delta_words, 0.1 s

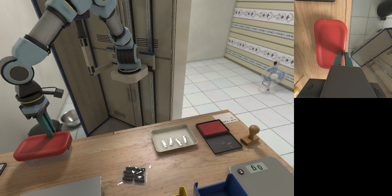R -378 393 399, 0 100 -1, -16 1 99, 11. Camera 474, -3 55 83, 100 6 0

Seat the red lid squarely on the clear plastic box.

R down 3 tipaway 0 close 11
